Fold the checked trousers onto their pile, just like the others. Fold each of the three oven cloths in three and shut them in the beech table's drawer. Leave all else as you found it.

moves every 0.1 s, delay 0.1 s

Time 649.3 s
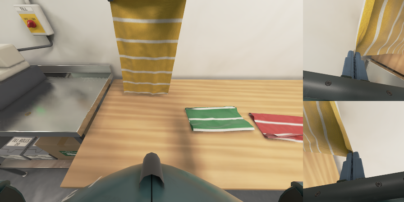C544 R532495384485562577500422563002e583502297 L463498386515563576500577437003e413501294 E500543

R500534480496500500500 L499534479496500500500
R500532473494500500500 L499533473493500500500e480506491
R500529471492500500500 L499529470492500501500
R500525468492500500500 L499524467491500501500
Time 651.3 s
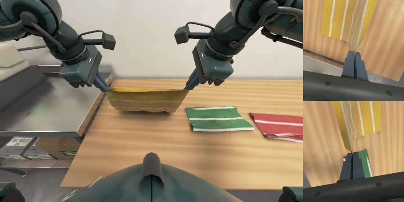C543 R532553318485595529501471596002e611520288 L462555321515595529500529404002e385517280 E500543

R500529469487500500500 L500527468487500500500
R500530468487500500500 L499529468487500501500e497507499
R500530468487500500500 L499529468487500501500
R500530470487499500500 L500529470487500500500
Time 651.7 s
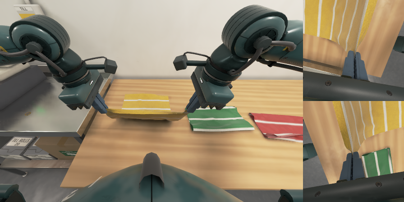C543 R532566305485598511501489599002e613525288 L462568307515598511500511401002e383521279 E500543

R500531472487499500500 L500529472487500500500
R499532473487500500500 L499531473487500500500
R500533474488500500500e502516500 L499531475488500500500
R500534476488500500500e501516500 L499533476488500500500
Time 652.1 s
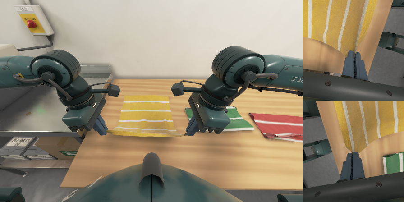C543 R532579292485599492501508600002e614533288 L462580295515599492500492400003e382527280 E500543

R500533479488500500500 L500532479488500500500
R500527484490500500500 L500526484490500500500
R500519490493500500500 L500518490494500500500
R500510495 L499509495497500500500
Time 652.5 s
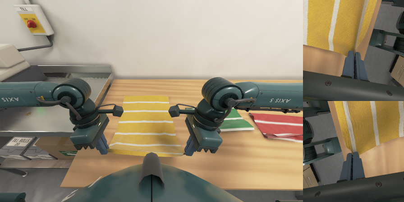C543 R531593283485596476501525597002e614540288 L462594286515596476500475403003e382534281 E500543

L500503498
L500500500
hold
hold
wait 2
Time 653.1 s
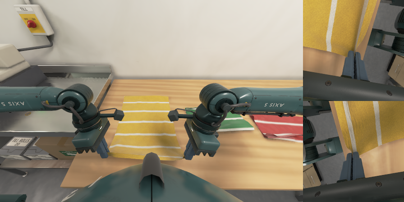C543 R531595282485595473501527596002e614542289 L462596285515595473500473404003e382535281 E500543

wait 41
R500502495497500500500 L499502495497500500500
R500503489495500500500 L499504489495500500500
R500505483492500500500 L499506484492500500500e500502500
R500507479491500500500 L499507480491500500500
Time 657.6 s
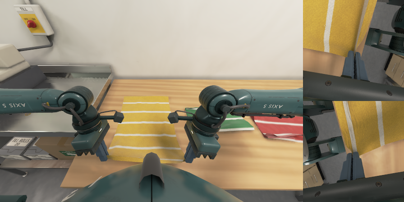C543 R531596279485594469501532595002e614543288 L462597282515594469500468405003e382536281 E500543

R500508478490500500500 L499507478490500500500
R500507479490500500500 L499507478490500500500
R500506483492499500500 L499505483491500500500
R500504488494499500500 L500503488494500500500
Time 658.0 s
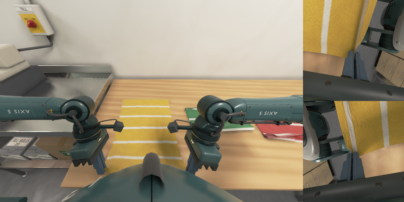C543 R531599269484588456501545589002e614546288 L462601273515588456499455411003e382538281 E500543

R500502493 L500502494
hold
hold
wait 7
R500497507501500499500 L499497506
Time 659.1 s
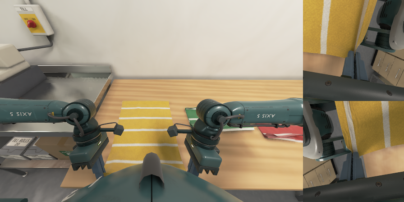C543 R531600267485587453500548588002e614548288 L462601271515587453500452412003e382539281 E500543

R500493514502501499500 L499493513501500501500
R499489522503501500500 L500490521503501501500
R499488527504500500500e498488504 L500488526504501500500
R498488530504500500500 L499488527504500500500
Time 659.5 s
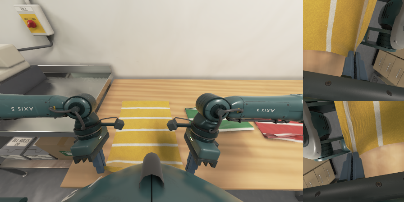C543 R531597273485588455501545589002e614546289 L461599276514588454500454411003e382538282 E500543

R498489531504500499500 L498489529504500500500e504490504
R498491531503500500500 L498491529504500500500
R498494532503500500500 L499494528503500500500
R498497532 L499496528
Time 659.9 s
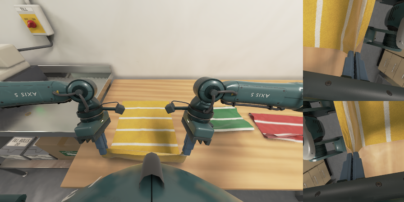C543 R530593286485590460501541591002e611542291 L461594288514590460499459409003e384535283 E500543

R498499532 L499498530
R499501531 L499500529
R499502531499500500500 L499502529499500500500
R499505530498500500500 L499505528498500500500
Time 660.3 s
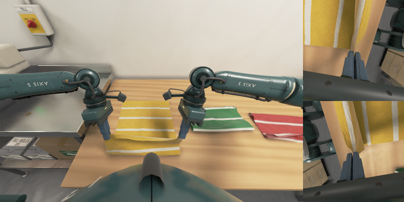C543 R529592299485591461501539592002e608542294 L460593301514591461499460408003e387535287 E500543

R499509530497500500500 L499508528498500500500
R499513528497500500500 L499511526498500500500e514503513
R498515527497500500500 L499513525497500500500e513504512
R498516526498500500500 L499515524497500500500e514505512
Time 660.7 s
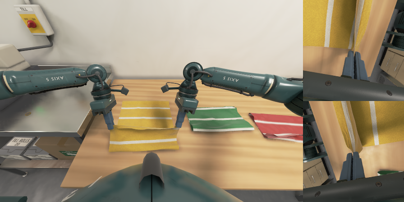C543 R529596312485589458501543590002e602544299 L460596312514589457499457410003e392536292 E500543

R498517526498500500500e492505504 L499516523497500500500e514508512
R499520524497500500500 L499517522498500500500
R499520524497500500500 L499518522497500500500
R498522522496500500500 L499520521496500500500
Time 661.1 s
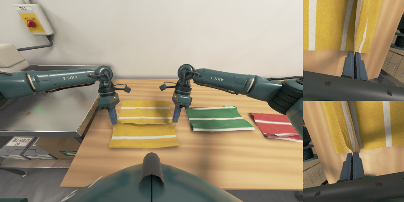C543 R528602323485588454501546589002e595547303 L459602322514587454499453412003e398539297 E500543

R499521520496500500500 L499520519496500500500
R499518516497500500500 L500517514497500500500
R499513510498500500500 L500512509498500500500
R500507505 L500506504
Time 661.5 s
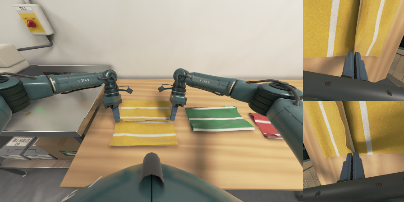C543 R528611332485585449501551586002e587552306 L459610330514585449499448415003e406544302 E500543

hold
hold
hold
hold
hold
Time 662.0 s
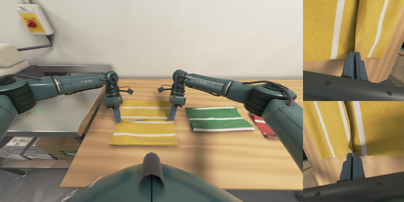C543 R528613333485585449501552585002e585553306 L459612331514584448499448415003e407546303 E500543

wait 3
R500499502504500500519 L500498502504499500518
R500497504508500500500 L500497504509499500500
R500497506511500500500 L500498506511499499500
R500499508512500500500 L500500508512500499500
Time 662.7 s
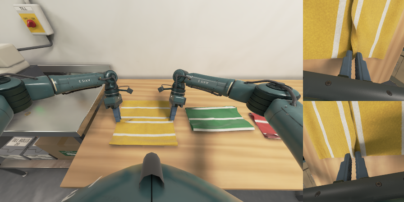C543 R528612334485587454501547588015e587552306 L459611332514587454500453412014e405544302 E500543

R500501510512500500500 L500501510513500500500
R500501510513500500500 L500501510513500500500
R500500511513500500500 L500501511513500500500
R500499513513500500500 L500499513512500500500
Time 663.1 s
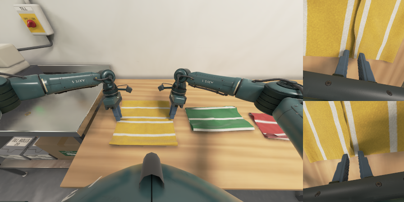C543 R528612338485594470500530595021e591549304 L459611336515594470500470405021e401542299 E500543

R500495515512500500500 L500495515512500500500
R500492515511500500500 L500492515511500500500
R500493509507500500500 L500494509507500500500
L500498503
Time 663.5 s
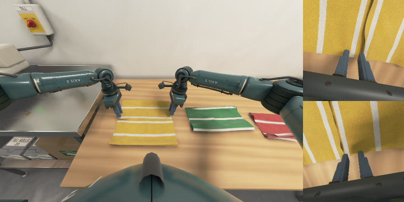C543 R528611344485598488500512599021e593547303 L458609342515598487500487401021e398540297 E500543

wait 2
R500500500
hold
R499497505501500499516 L500497505501500501516
R498492512502500498500 L499491514502500502500
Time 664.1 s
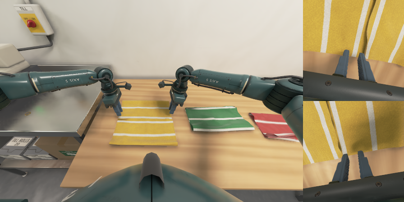C543 R528610344485598490500511599021e594547303 L458609343515598489500489401021e398540297 E500543

R497488521503500496500 L498487526503500503500e514489509
R496488530504500495500 L498488536504501505500e522491514
R494492536504500494500 L499491543504501506500e530494517
R495498538503500493500 L499498544504500507500e535499518
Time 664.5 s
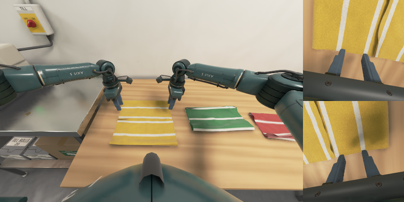C543 R527606353490599494501506600037e587544307 L458605353510599494500494400037e404537301 E500543

R497502534502500493500 L499502540503500507500
R498502527502500495500 L500502531502500505500
R498503516 L499503518
R499502507501500499500 L499502508501500501500
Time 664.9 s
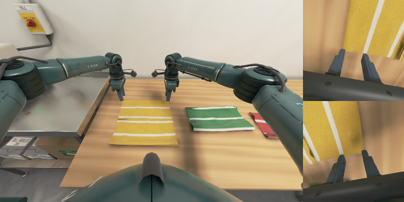C543 R525605367499600497501503600037e572543311 L457603369501600497500497400037e418537308 E500543

hold
hold
R500509501 L501509500501500500500
R500519501 L502518501
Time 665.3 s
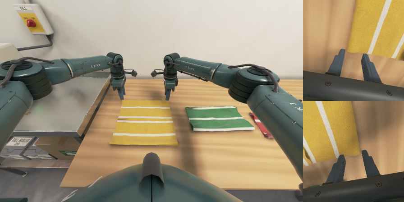C543 R525605369500600498501502600037e570543311 L457604371500600498500498400037e420537309 E500543

R501524501 L502524501
R501521502 L501521501
R500513501 L501513500
R500504500
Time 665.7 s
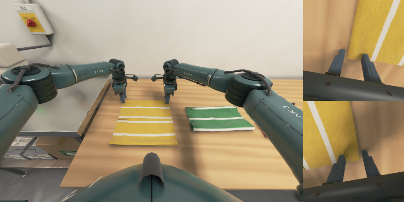C543 R525614370500600498501502600037e569547311 L458612372500600498500498400037e421542309 E500543

R500500500501499500500
hold
R500500500500500500500
hold
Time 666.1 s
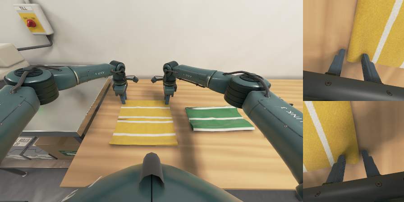C543 R525615370500600498500502600037e569548311 L458614372500600498500498400037e422542309 E500543

R500501500 L500501500
R500502500 L500502500
R500503500 L500503500
R500503500 L500503500
R500503500 L500504500
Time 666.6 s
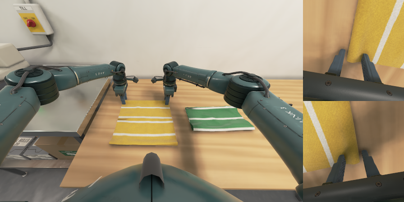C543 R525616370500600498500502600037e569548311 L458614372500600498500498400037e422543309 E500543

L500504500
R500503500
R500503500500500500497 L500504499500500500497
R500503499
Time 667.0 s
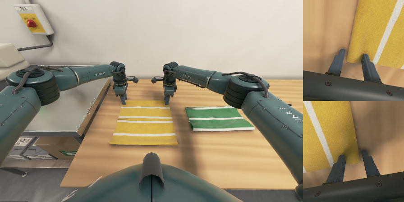C543 R525616370500600498501502600037e568548311 L458615372500600499500499400037e422543309 E500543

R500503498500500500495 L500504498500500500494
hold
R500503499500500500497 L499504499500500500497
R500503498 L499504498
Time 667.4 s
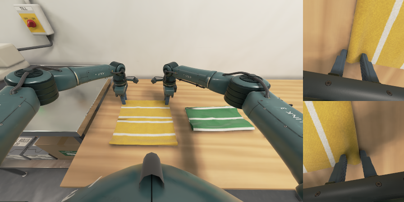C543 R525616370500600498500502600030e569548311 L458614372500600499500499400030e422543309 E500543

R501503499500500500497 L499504498500500500497
R501503498 L499503497
R501503498500500500497 L499504498500500500497
L499504498
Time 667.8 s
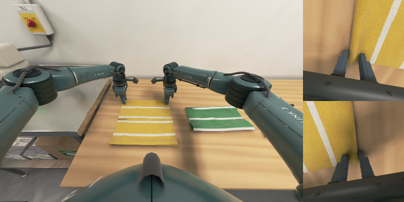C543 R525616369500600498500502600024e570548311 L458614371500600499500499400024e421543309 E500543

R500503499500500500497 L499504498500500500497
R500503498
R500503498500500500497 L500503498499500500497
R500504498
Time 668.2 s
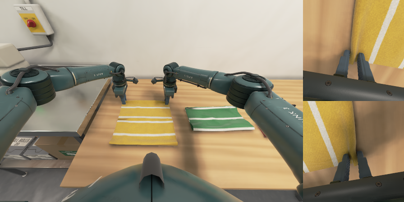C543 R525616368500600499501501600018e571548311 L458614370500600499500499400019e420542309 E500543

R500503498500500500492 L500504498500500500492
R500503497500500500492 L500504496500500501492
R500504496500500500495 L499504495499500501494
R501503497499500500495 L499504496499500500494
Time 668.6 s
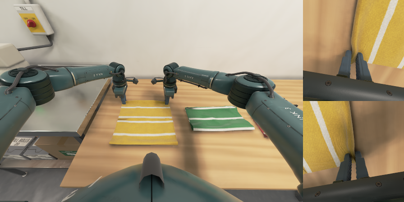C543 R525616367500600499501501600011e572548311 L458614370500600499500499400012e419542308 E500543

R501503498 L499504498500500500494
hold
L498506498
hold
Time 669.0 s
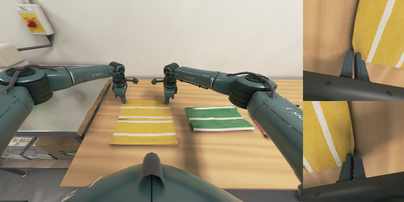C543 R525616367499600499501501600004e572548311 L458613369500600500499500400006e418542308 E500543

L498507498499500500490
hold
hold
hold
hold
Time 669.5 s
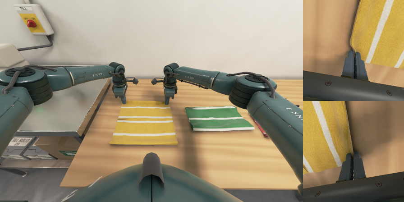C543 R525616367499600499501501600004e572548311 L458614368500600499499499400003e418542308 E500543

R500497497 L498498498498500500500
R500491493498500499500 L498492494
R500482490498500500500 L498484489497499500500
R500477486 L499478485
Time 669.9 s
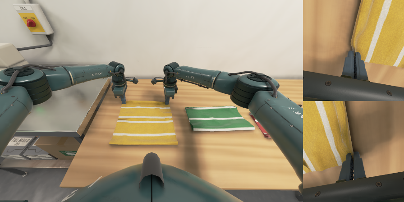C544 R525614365500600497501503600004e573547310 L458613367500600497499497400003e417541307 E500543

R501477483 L500477483499500500500
R501479481501500501500 L500479481501500499500
R501480479502500501500 L500481480502500499500
R501482478503500501500 L500482478502500499500
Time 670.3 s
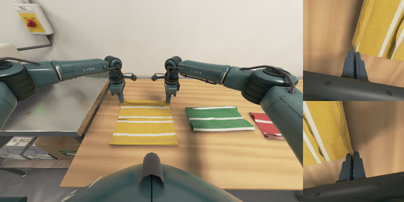C543 R525605358499600497501503600004e580542309 L458603360501600497500497400003e411535305 E500543

R501484478504500501500 L500484477503500499500
R500486477504500501500 L500486477505500499500
R500488476505500501500 L500488476506500499500e479488485
R501490475506500501500 L499489475506500499500
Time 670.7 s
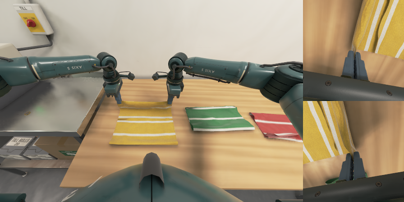C543 R525598348497600503501497600004e589538306 L458596350503600503499503400003e402531299 E500543

R501493474507499501500 L500493474507500499500
R501498475508499501500 L500498475507500499500
R501503476509500501500 L500503476508500499500
R501508477509500501500 L499508476509500499500
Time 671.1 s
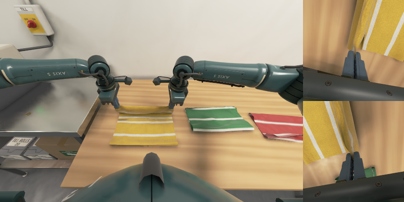C543 R525595337495599514500486599004e597537302 L459594339505599513499513401003e393529293 E500543

R501512477509500501500 L500511477510500499500
R500514477510500501500 L500514477510500499500
R501515478510500501500 L500515478510500499500
R501515479509500501500 L499515479509501499500
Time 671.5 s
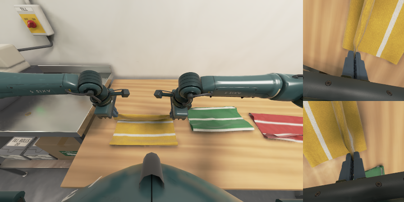C543 R526600327493596528500472596004e602539299 L459598329507596527500527404003e387531287 E500543

R501517480509500501500 L499516480509501499500
R500518481509499500500e500511500 L500518480509500499500e495508495
R500518482508499500500e498512501 L500518481509500499500e496512496
R500518483508500501500e499516500 L500517483508500499500
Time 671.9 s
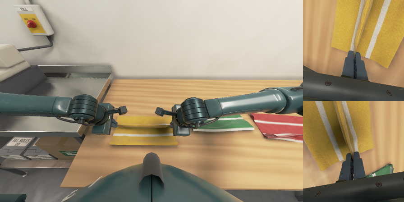C543 R526607318492591541500459591004e604544297 L459605320509591540500540408003e383535283 E500543

R500516486506500501500e497515500 L500515486506500499500
R500511490504500500500 L500510491504501500500
R501506495502500500500 L500506496
L500502498501500500500
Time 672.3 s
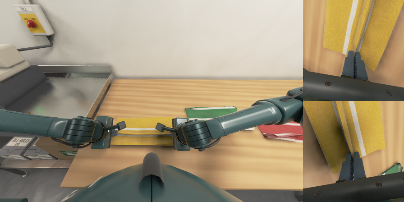C543 R526613312491587549500451587004e603549298 L459611314510587548499548412003e382541282 E500543

R500500500
hold
hold
R500497499495500500516 L500499499495500500518
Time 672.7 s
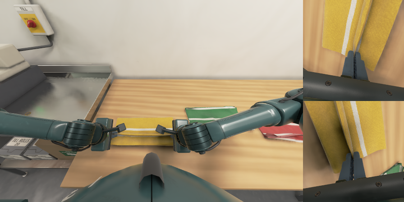C543 R526613312491586549500450587004e603550297 L459612314510587549499549413003e382541282 E500543

R500495496490500500500 L499498496490500500500
R500496494487500500500 L499498494488500500500
R500498493486500500500 L500498493486500500500
R500499491484500500500 L501499491484500501500
